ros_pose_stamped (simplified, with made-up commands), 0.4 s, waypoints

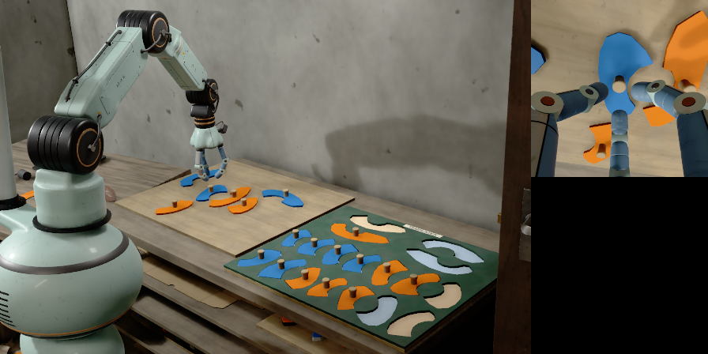R 549 221 71, 0 -1 -100, -28 -96 1, 26, tips 0 -21 147, 19 11 147, -18 10 147. Base. Camera -719 -1339 817, 65 67 -36, 70 -71 -6
pose: {position: {x: 0.5494, y: 0.2209, z: 0.0709}, orientation: {x: 0.990, y: -0.140, z: -0.002, w: 0.003}}
gripper: {position: 0.0263}
thumb: {thumb_x: 0.0000, thumb_y: -0.0211, thumb_z: 0.1466}
index: {index_x: 0.0186, index_y: 0.0110, index_z: 0.1467}
middle: {middle_x: -0.0179, middle_y: 0.0104, middle_z: 0.1468}
base: {forward: 0.0000, left: 0.0000, turn_left: 0.000}

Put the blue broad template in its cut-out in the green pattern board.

pose: {position: {x: 0.5483, y: 0.2213, z: 0.0601}, orientation: {x: 0.990, y: -0.140, z: 0.000, w: 0.000}}
index: {index_x: 0.0187, index_y: 0.0111, index_z: 0.1467}
middle: {middle_x: -0.0180, middle_y: 0.0104, middle_z: 0.1468}
base: {forward: 0.0001, left: 0.0009, turn_left: 0.000}
